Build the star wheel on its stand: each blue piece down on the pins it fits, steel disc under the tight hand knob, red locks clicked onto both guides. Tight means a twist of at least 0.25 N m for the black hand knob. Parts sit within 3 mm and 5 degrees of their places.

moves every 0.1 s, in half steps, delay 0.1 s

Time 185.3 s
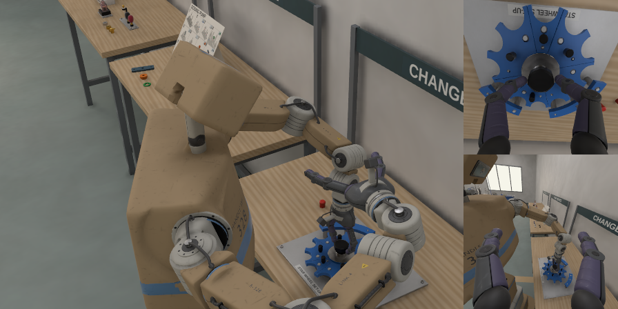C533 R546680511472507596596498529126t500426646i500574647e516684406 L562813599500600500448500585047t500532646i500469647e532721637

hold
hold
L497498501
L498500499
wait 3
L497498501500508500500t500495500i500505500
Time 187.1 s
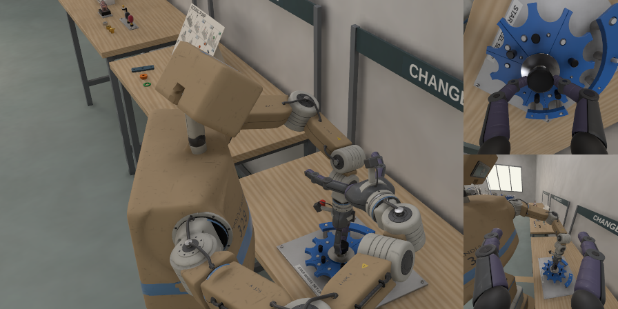C533 R546680511472507596596498529126t500426646i500574647e515684406 L562814599501600500545500589035t500526645i500474646e534717636

L498494499500542500500
L498494499501544498500
L498494499501544498500
L497494501500542500500
L497494501500542500500
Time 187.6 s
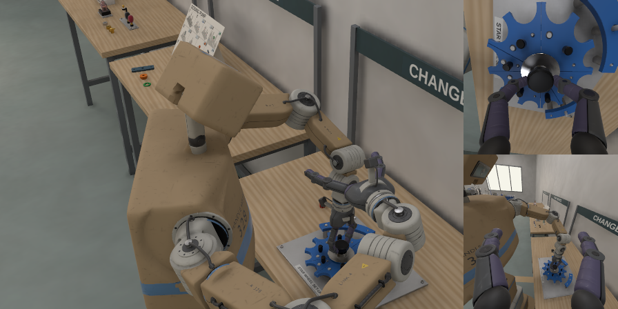C533 R546680511472507596596498529126t500426646i500574647e515684406 L562814599501600500576500565035t500526645i500474646e535715636

L498494499501542498500
L498494499501542498500
L497494501500542500500
L497494501500542500500
L497494501501542498500
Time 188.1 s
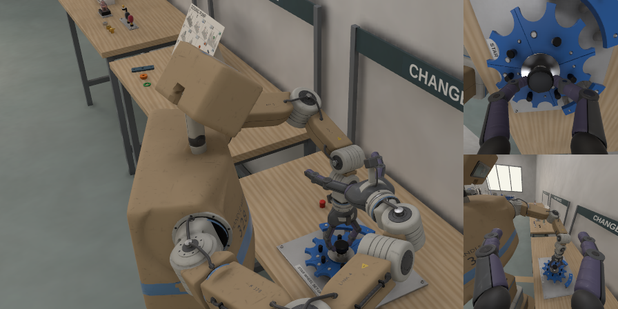C533 R546680511472507596596498529126t500426646i500574647e515684406 L562814599500600499595500533035t500526645i500474646e535713635

L498494499501544498500e509486489
L497494501500544500500
L497494501500542500500
L497494501501542498500
L498494499501544498500
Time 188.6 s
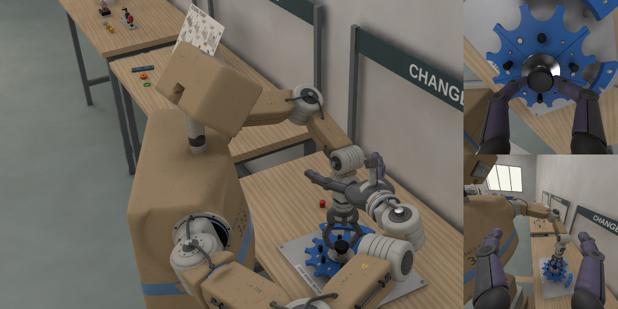C533 R546680511472507596596498529126t500426646i500574647e515684406 L562814599500600500600500495035t500526645i500474646e537711634

L497494501500544500500
L497494501500544500500
L497494501500544500500
L497494501501540498500
L497494501499532497500
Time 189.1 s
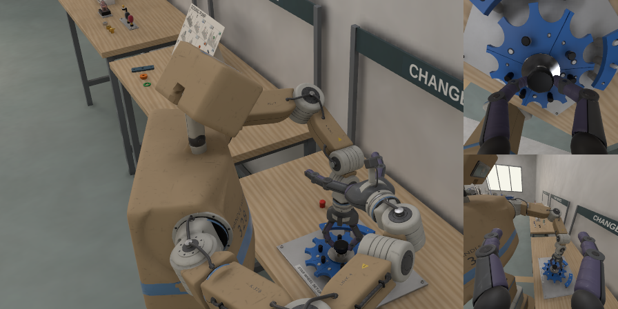C533 R546680511472507596596498529126t500426646i500574647e515684406 L562814599500600500590500457035t500526645i500474646e537709633

L497494501498522499500
L497498501500490500500
hold
hold
L497496501
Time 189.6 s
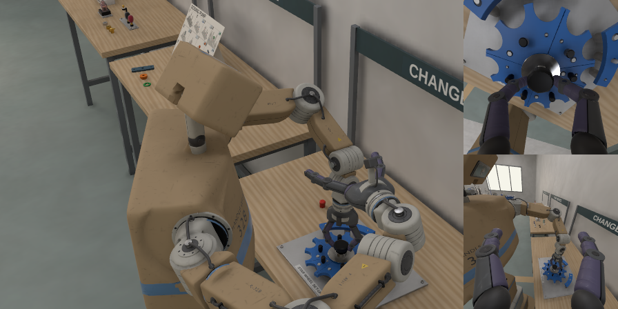C533 R546680511472507596596498529126t500426646i500574647e515684406 L562814599500600500589500454035t500526645i500474646e537709633

hold
L497496501500506500500
L497496501500514500500
L497496501500518500500
L497496501500518500500
L497496501500514500500
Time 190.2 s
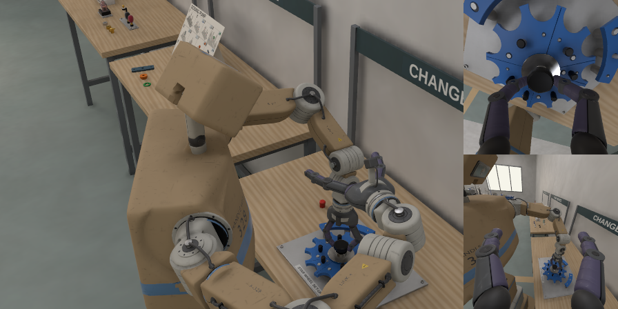C533 R546680511472507596596498529126t500426646i500574647e515684406 L562814599500600500585500448035t500526645i500474646e538709632

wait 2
Lt500466484i500549471
L497494501t500488496i500519494
Lt500501500i500499500
L497492501t500503500i500497500
L497490501t500504500i500496500
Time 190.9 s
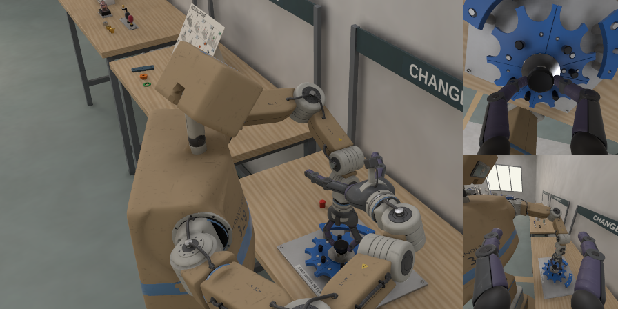C533 R546680511472507596596498529126t500426646i500574647e515684406 L562814599500600500582500443040t500528645i500472647e538708632

L497486501498500499500t500507501i500493500
L498476510500484500500i500495500
L500468520501462498500t500503501
L500470535501432498500i500499500
L502476545502408501500t500499500
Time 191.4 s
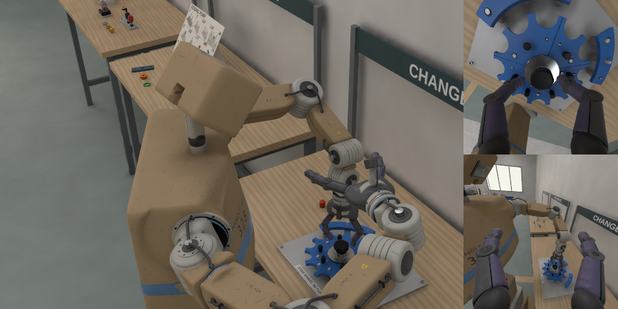C533 R546680510472507596596498529126t500426646i500574647e515684406 L563808601501600500591499459053t500535646i500466647e537706635

L501484551502398501500
L501490551504396500500
L501494551505394502500e489504515
L504494550507394503500t500495500i500505500
L504496550506394505500
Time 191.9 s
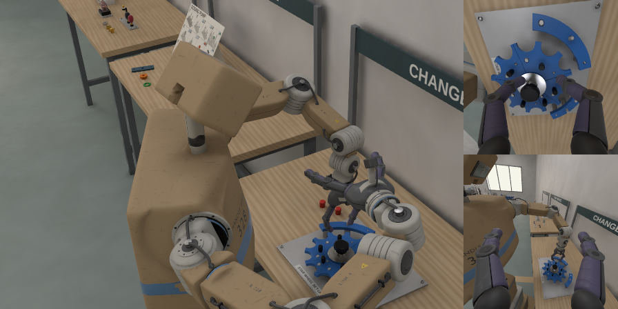C533 R546680511472507596596498529126t500426646i500574647e515684406 L564806614498600503588500548052t500534646i500466647e532707643

L502500549506396507500t500495500i500505500
L502502549505396509500t500495500i500505500
L504502550504396511500t500495500i500505500
L504502550503398512500t500495499i500507499e507506484
L503504552501396513500t500481494i500527490e511508481
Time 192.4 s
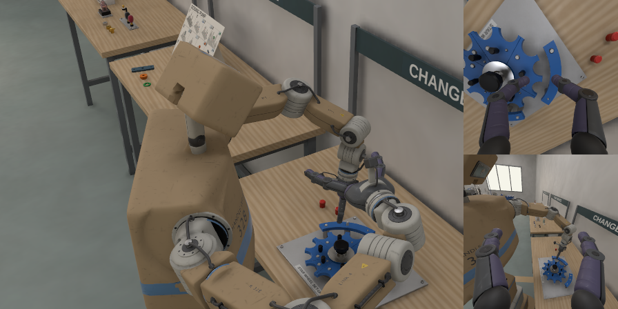C533 R546680511472507596596498529126t500426646i500574647e515684406 L566806627488599500513501599035t500526646i500474647e531710644

L505504553499396513500t500491497i500513496e514516478
L501508551495396515500t500505502i500494502e513524466
L499510550492396514500e519532458
L501510551491398511500e513542456
L502508554487398510500t500502500i500496501e497546477
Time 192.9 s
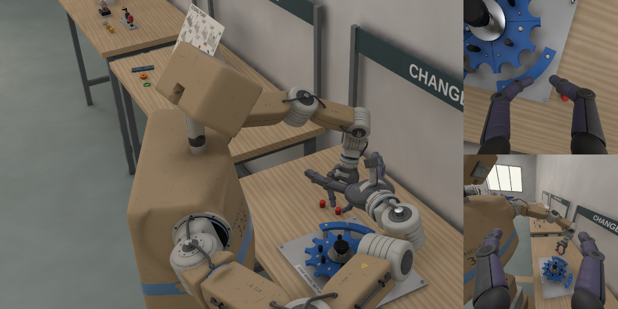C533 R546680511472507596596498529126t500426646i500574647e515684406 L567809640482596480428501569029t500524646i500478646e533714638

L502508554482398507500e480546506
L497510551479400504500e463534538
L492516551478396501500e452528553
L494518552478396495500e447524555
L498518549478402490500e456530535
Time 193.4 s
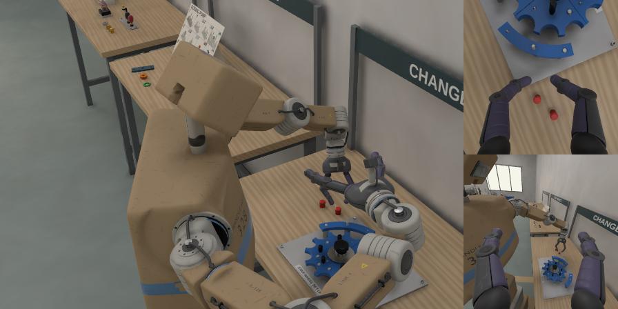C533 R546680511472507596596498529126t500426646i500574647e515684406 L568813653507590457401500484031t500524646i500476647e527724642

L499514537484424491500
L495512522488446492500
L496510514493460492500e493514497
L497510512494464493500e485502515
L496508514494464493500e476496529
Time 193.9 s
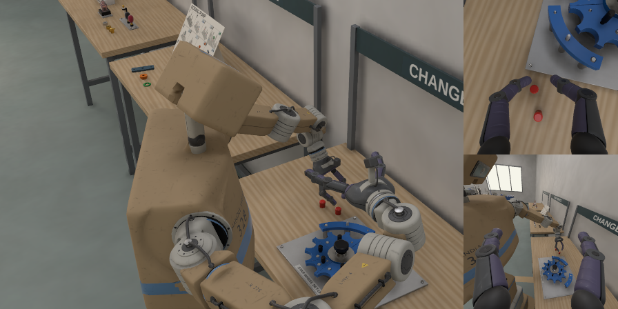C533 R547680511472507596596498529126t500426646i500574647e516684406 L570818662538583459426501433031t500524646i500476647e521731645

L497508512494468493500e474498530
L499506508494476493500e474502523
L500504504496482494500e473506521
L500504504498482495500e470508524
L500506504497482497500e467512520
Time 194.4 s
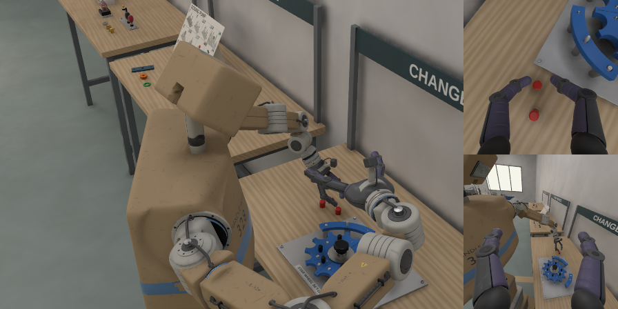C533 R546680511472507596596498529126t500426646i500574647e516684406 L570821665551579466444501417031t500524646i500476647e515731651

L500504504495486496500e466514513
L498502504497488497500e477514512
L498508504497488497500
L497516501497486497500
L498512499500490496500
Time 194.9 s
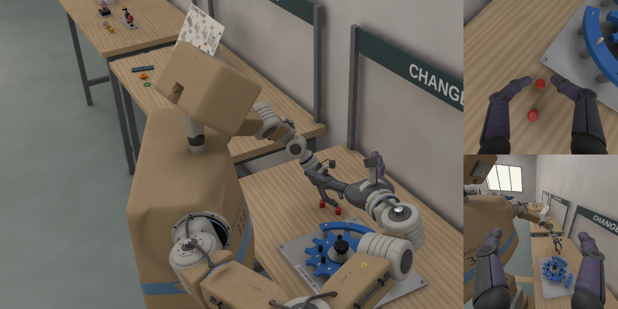C533 R546680511472507596596498529126t500426646i500574647e516684406 L570824667556577470454499411031t500524646i500476647e507734655

hold
L499496497
hold
hold
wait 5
L496508498502498501500
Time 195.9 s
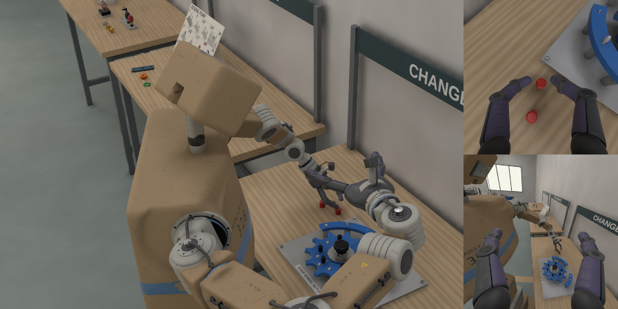C533 R546680511472507596596498529126t500426646i500574647e516684406 L570826667559576472457500410031t500524646i500476647e507735654

L495520502504496502500t500495500i500505500
L495524502504496502500t500490500
L496522498t500496500i500505500e494518489
L498520495500502500500t500496500i500505500e499510488
L496516480t500501500i500505500e499508488
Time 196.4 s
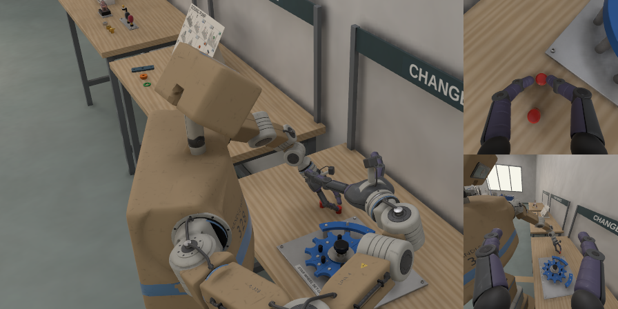C533 R546679511472507596596498529126t500426646i500574647e516685406 L570831670559578477461503408020t500518646i500481647e504740653

L490520478t500497500i500503499
L495508491497500501500t500494498i500509497
L496500498t500492497i500509496
L496498498500500500500t500491497i500511496
hold
